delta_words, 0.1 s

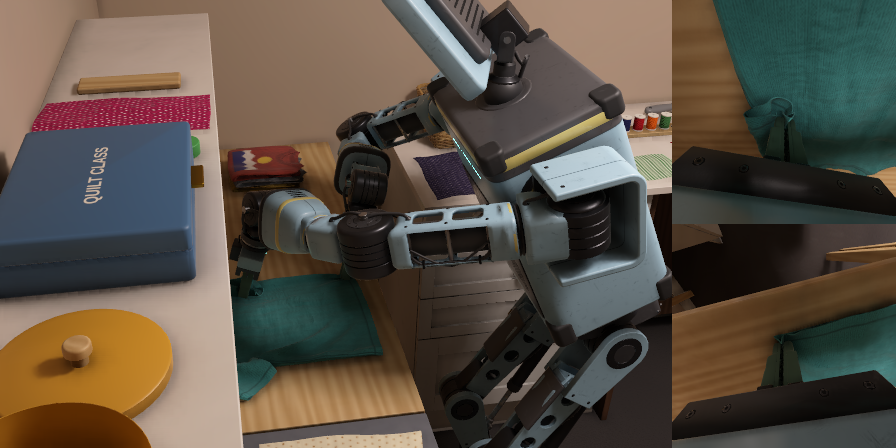R 16 974 1415, -22 97 -5, 16 -2 -99, 2. L -197 970 1345, -26 97 2, -9 0 -100, 3. Base. Camera 990, 0 52 86, 100 1 0

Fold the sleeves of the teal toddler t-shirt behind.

R down 2 tipaway 0 close 1 L near 1 tipaway 0 close 2 B500500500
